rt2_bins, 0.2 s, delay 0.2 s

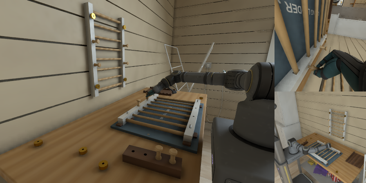R 532 -284 77, 79 -4 -61, 9 100 5, 2, tips 12 28 104, 13 48 106, 5 37 55. Base. Camera 216 474 309, 45 -86 -24, -89 -46 0

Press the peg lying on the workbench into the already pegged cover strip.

0 127 128 129 128 128 128 255 128 128 128 128 128 128 128 128 128 128 128 128
